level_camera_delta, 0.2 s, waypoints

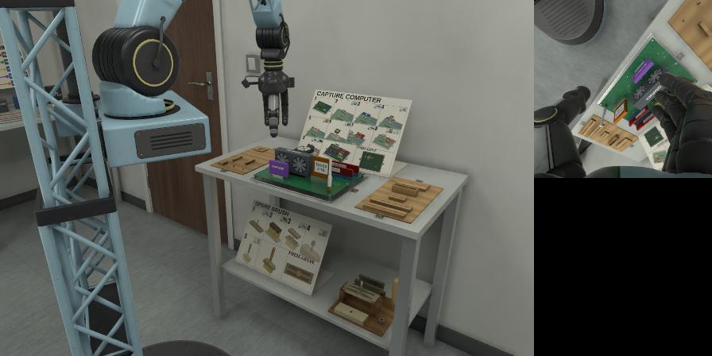R 20 341 1297, 2 100 0, 8 0 100, 107, tips 0 -66 176, 30 64 178, 0 64 178, -30 64 178. Base. Camera 570, -1 38 93, 100 2 0

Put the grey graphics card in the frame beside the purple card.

R499499498500499502503t500498500i500501500m500501500r500501500 B500500500
